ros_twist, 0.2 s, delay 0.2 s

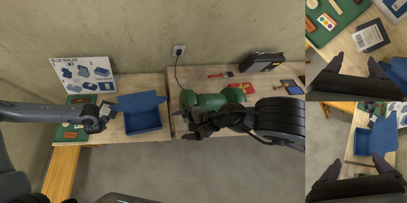R 340 -91 369, 1 52 -85, 80 51 32, 94. L 336 361 134, 27 30 -91, 75 -66 1, 74. Base. Camera 220 10 832, 41 7 -91, 16 -99 0

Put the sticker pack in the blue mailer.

right_twist: {linear: {x: 0.000, y: 0.000, z: 0.000}, angular: {x: 0.00, y: 0.00, z: 0.00}}
right_gripper: {position: 0.094}
left_twist: {linear: {x: -0.015, y: 0.234, z: -0.022}, angular: {x: -0.01, y: 0.02, z: 0.86}}
left_gripper: {position: 0.078}
cmd_vel: {linear: {x: 0.000, y: 0.000}, angular: {z: 0.00}}
